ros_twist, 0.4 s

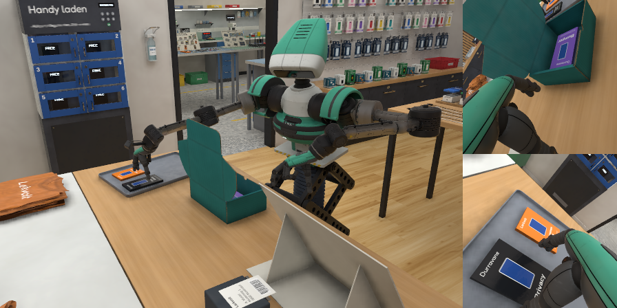R 640 -369 58, 1 -3 -100, -4 -100 3, 96, tips 15 -11 123, 24 103 125, 6 104 125, -10 40 66, -22 39 60. L 430 278 150, 18 -3 -98, -53 84 -12, 96, tips 15 12 123, 23 -106 124, 6 -106 125, -10 -40 66, -21 -39 60. Base. Camera 1337 1035 706, -61 -71 -35, -76 65 -2

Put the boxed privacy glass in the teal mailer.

right_twist: {linear: {x: 0.000, y: 0.000, z: -0.079}, angular: {x: 0.00, y: 0.00, z: 0.00}}
right_gripper: {position: 0.096}
right_thumb: {thumb_x: 0.000, thumb_y: 0.000, thumb_z: 0.000}
right_index: {index_x: 0.000, index_y: 0.000, index_z: 0.000}
right_middle: {middle_x: 0.000, middle_y: 0.000, middle_z: 0.000}
right_ring: {ring_x: 0.000, ring_y: 0.000, ring_z: 0.000}
right_little: {little_x: 0.000, little_y: 0.000, little_z: 0.000}
left_twist: {linear: {x: 0.000, y: 0.000, z: 0.000}, angular: {x: 0.00, y: 0.00, z: 0.00}}
left_gripper: {position: 0.096}
left_thumb: {thumb_x: 0.000, thumb_y: 0.000, thumb_z: 0.000}
left_index: {index_x: 0.000, index_y: 0.000, index_z: 0.000}
left_middle: {middle_x: 0.000, middle_y: 0.000, middle_z: 0.000}
left_ring: {ring_x: 0.000, ring_y: 0.000, ring_z: 0.000}
left_little: {little_x: 0.000, little_y: 0.000, little_z: 0.000}
cmd_vel: {linear: {x: 0.000, y: 0.000}, angular: {z: 0.000}}
